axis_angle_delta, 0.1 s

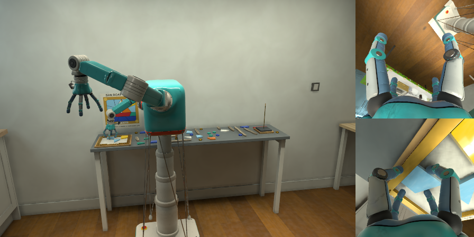R 440 -549 27, 12 -16 -98, 7 99 -15, 65, tips 0 -39 123, 39 0 123, 0 39 123, -40 0 123. L 389 428 485, 0 0 -100, 0 -100 0, 126, tips 0 73 123, 73 0 123, 0 -73 123, -73 0 123. Base. Camera 98 1600 738, -12 -96 -26, -99 13 -2

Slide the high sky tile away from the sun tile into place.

right position: 1.0 -0.1 0.0; thumb: 0.0 0.0 0.0; index: 0.0 0.0 0.0; middle: 0.0 0.0 0.0
left position: 0.0 0.0 0.0
base: 0.0 0.0 0.0
